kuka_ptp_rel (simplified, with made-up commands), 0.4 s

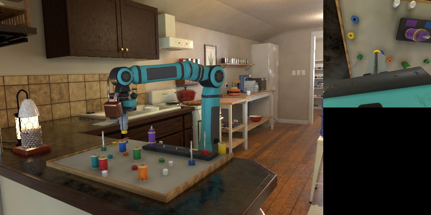R joints -5 -7 101 1 87 -36, 562 63 115, 0 -1 -100, -65 76 0, 6. Camera 1010 1173 337, -50 -86 -12, -86 51 -4

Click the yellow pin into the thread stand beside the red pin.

PTP_REL {A1 -9.83, A2 -3.31, A3 2.25, A4 0.15, A5 0.97, A6 15.73}
GRIP(0.0)
